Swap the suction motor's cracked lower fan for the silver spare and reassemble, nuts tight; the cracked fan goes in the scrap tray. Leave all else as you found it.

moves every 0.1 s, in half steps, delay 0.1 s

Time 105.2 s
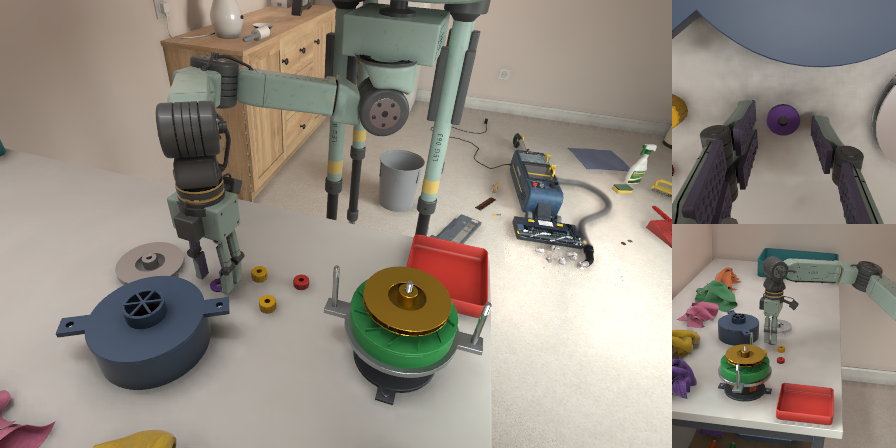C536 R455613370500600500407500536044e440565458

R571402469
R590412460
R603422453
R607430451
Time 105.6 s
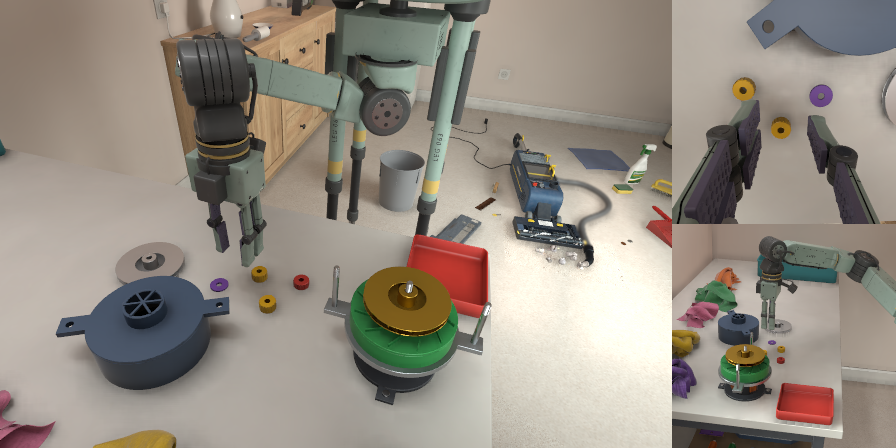C536 R469594364500600500407500536039e445555448

R611436449
R613442450
R617450448
R618458446
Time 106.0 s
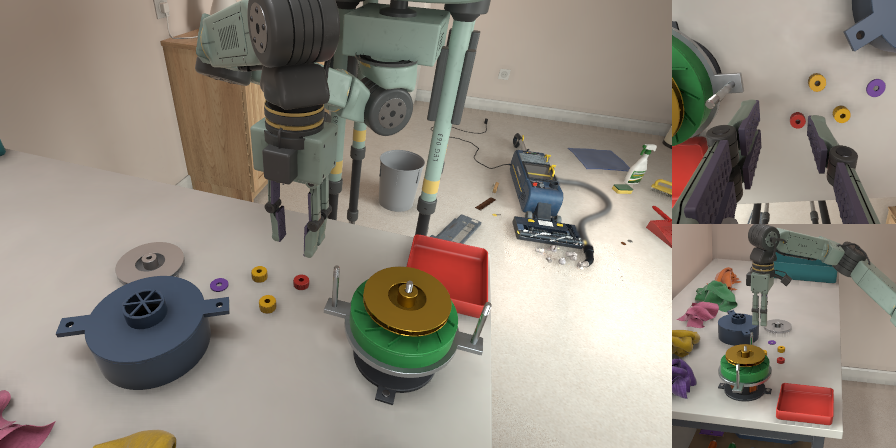C536 R492580353500600500407500536039e455545431

R619474445
R614490448
R590518460
R560544473
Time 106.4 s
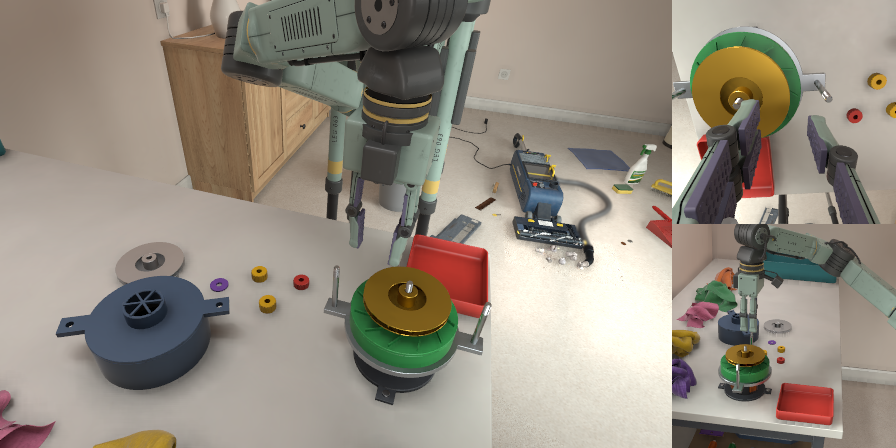C536 R517574342500600501407500536039e471541414

R528558486e502518487
R506558495
R497544500
R497528500
